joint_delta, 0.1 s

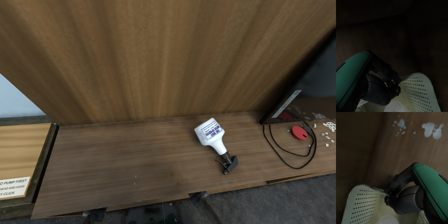R joints 19 4 -11 54 -24 -5 143, 475 -167 164, 63 61 -48, 19 -72 -67, 0, tips 15 39 124, 23 52 125, 7 51 124, -10 43 56, -22 42 51. L joints 21 4 -14 53 -5 -5 126, 481 140 165, 59 -66 -46, -21 -68 71, 0, tips 16 -33 124, 25 -49 125, 5 -49 123, -10 -43 56, -22 -42 51. Torso joints 7. Base. Head -10 25. Camera 307 -16 975, 55 -16 -82, -15 -98 9

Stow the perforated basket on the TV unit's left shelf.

R514520465487527510512500t501507498i499496498m500499499r500500500l500500500 L500513487500510507503499t500494498i499503499m500502499r500500500l501501501 B500500500
